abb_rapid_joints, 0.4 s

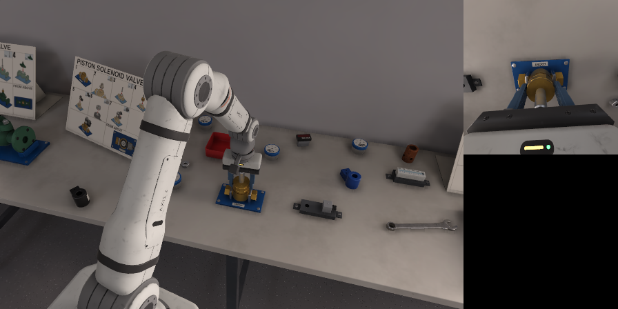R joints 4 32 109 0 38 -16, 567 -31 72, 0 0 -100, -21 98 0, 54. Torso joints 537. Base. Camera -113 -298 849, 68 30 -67, 41 -91 1
MoveAbsJ [3.6,32.4,108.9,0.2,38.4,-16.0], vmax, fine, tool0;
g_MoveTo 53.8;
Set_torso [536.5];
Set_base [0.0,0.0,0.0];

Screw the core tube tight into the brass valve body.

MoveAbsJ [3.6,32.5,108.8,-0.1,38.4,-4.8], vmax, fine, tool0;
g_MoveTo 48.8;
Set_base [0.2,0.0,0.0];
